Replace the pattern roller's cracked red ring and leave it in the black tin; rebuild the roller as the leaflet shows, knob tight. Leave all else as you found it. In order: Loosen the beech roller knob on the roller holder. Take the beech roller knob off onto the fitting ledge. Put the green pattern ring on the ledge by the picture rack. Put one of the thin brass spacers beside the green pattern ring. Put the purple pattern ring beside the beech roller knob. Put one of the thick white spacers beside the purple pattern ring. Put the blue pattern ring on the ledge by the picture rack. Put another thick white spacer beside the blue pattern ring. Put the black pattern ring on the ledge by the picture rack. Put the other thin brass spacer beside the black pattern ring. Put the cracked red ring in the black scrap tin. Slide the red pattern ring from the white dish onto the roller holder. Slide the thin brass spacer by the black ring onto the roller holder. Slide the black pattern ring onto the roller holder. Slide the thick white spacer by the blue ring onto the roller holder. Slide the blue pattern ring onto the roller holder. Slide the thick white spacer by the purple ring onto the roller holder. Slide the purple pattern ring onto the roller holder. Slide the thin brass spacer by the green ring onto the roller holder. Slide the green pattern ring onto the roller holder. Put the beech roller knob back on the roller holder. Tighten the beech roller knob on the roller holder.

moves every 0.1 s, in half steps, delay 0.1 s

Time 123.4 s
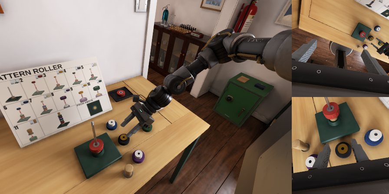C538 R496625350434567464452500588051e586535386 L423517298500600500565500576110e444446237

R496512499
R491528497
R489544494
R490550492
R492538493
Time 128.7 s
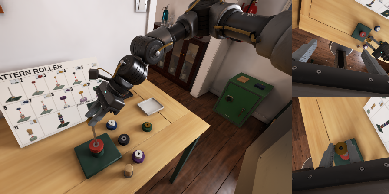C538 R468590331440573467452500588031e557513385 L423517298500600500565500576110e444446237

R498510499
R498510499
R498510499
R498510499
R498508499e494498498
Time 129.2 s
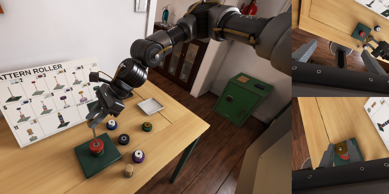C538 R468593331441573467452500588031e557515385 L423517298500600500565500576110e444446237

R498506499e494496498
R498504499e496498499
Re500504500
hold
hold
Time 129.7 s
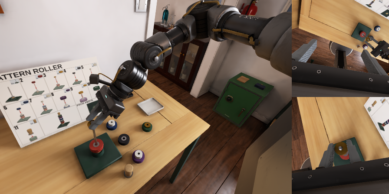C538 R468594331440573467452500588031e556515384 L423517298500600500565500576110e444446237

R498504499499500504500
R500512500495500509500
R500528500494500513500
R502542501494500511500
R500562500496500507500
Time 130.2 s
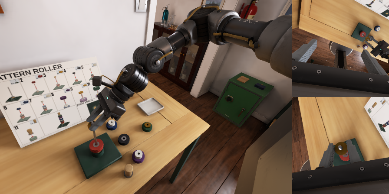C538 R468597331437570465452500588031e559519385 L423517298500600500565500576110e445446237

R500578500
R500588500
R500586500
R500568500e491544484
R500550500e491528489
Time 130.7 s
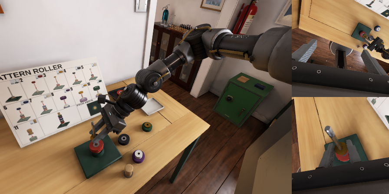C538 R468615331435567464451500587031e559534382 L423517298500600500565500576110e445446237

R500528500
R500516500
hold
hold
hold
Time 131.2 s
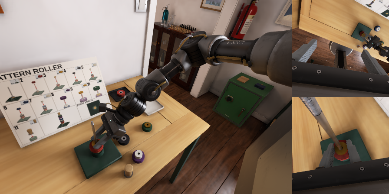C538 R468623331435567464452500588031e558539381 L423517298500600500565500576110e444446237

R500500500500500500510
R500500500500500500508
hold
hold
R506498502500500500530
R516494508
